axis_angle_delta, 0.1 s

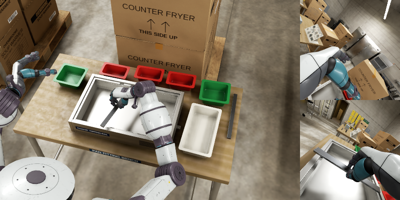R 834 -68 140, 5 17 -98, 30 94 18, 16, tips 23 49 154, 30 86 156, 5 86 156. L 621 159 651, 75 -63 -20, -63 -77 8, 119, tips 21 13 152, 30 -130 154, 6 -130 154. Base. Camera -302 -448 1678, 61 11 -78, 16 -99 -2

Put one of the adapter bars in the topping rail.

right position: 2.5 3.3 -0.1; rotation: -0.02 -0.07 1.00 7.0; gripper: 0.1; thumb: 0.0 2.1 -0.8; index: 0.0 -1.2 -0.3; middle: 0.0 -0.8 -0.3
left position: 0.0 0.0 0.0; rotation: -0.37 -0.27 -0.89 0.1
